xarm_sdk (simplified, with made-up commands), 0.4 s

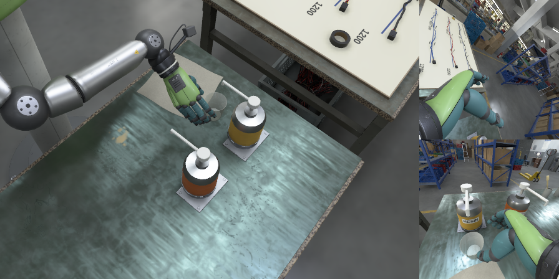R 590 140 100, 41 38 -83, 76 -64 8, 73, tips 15 2 124, 21 90 126, 4 90 125, -13 91 122, -28 93 108. L 521 377 494, 91 -36 -22, -33 -93 14, 96, tips 15 12 123, 21 -106 124, 4 -106 125, -13 -107 122, -28 -104 102. Camera 848 -418 985, -19 46 -87, 86 51 8
right.set_servo_cartesian([590.1, 139.9, 100.2, 174.3, -33.2, 53.1])
right.set_gripper_position(645)
right.move_thumb(15.0, 2.3, 124.2)
right.move_index(21.2, 90.0, 125.8)
right.move_middle(3.8, 90.3, 125.3)
right.move_ring(-12.7, 90.7, 122.0)
right.move_little(-28.0, 92.9, 107.9)
left.set_servo_cartesian([521.4, 377.3, 493.9, 146.7, -74.7, 12.7])
left.set_gripper_position(850)
left.move_thumb(15.0, 12.0, 123.1)
left.move_index(21.1, -105.6, 124.2)
left.move_middle(4.0, -106.2, 125.3)
left.move_ring(-12.6, -106.9, 121.5)
left.move_little(-28.2, -104.4, 102.2)

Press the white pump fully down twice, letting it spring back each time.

right.set_servo_cartesian([636.6, 110.1, 168.2, 167.8, -31.8, 61.8])
right.move_index(21.2, 90.3, 125.8)
right.move_middle(3.8, 90.5, 125.3)
right.move_ring(-12.7, 90.9, 122.0)
left.set_servo_cartesian([521.5, 377.4, 493.8, 146.8, -74.7, 12.7])
